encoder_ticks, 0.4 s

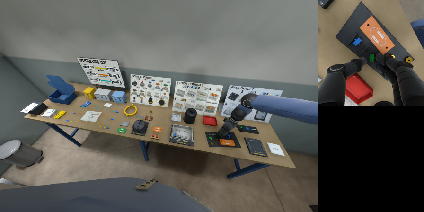R joints 88 49 -115 103 -64 -8 -3, 700 -338 54, 1 -1 -100, -83 56 -1, 24, tips 0 -24 177, 15 22 178, -15 22 178. Torso joints 880. Base. Camera 133 17 845, 64 22 -74, 32 -95 -1
3047,2605,739,3225,1314,1952,2015,24,0,-24,177,15,22,178,-15,22,178,880,0,0,2048

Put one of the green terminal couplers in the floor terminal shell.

3031,2600,737,3214,1326,1944,2009,25,0,-25,177,15,22,178,-15,22,178,880,0,0,2048
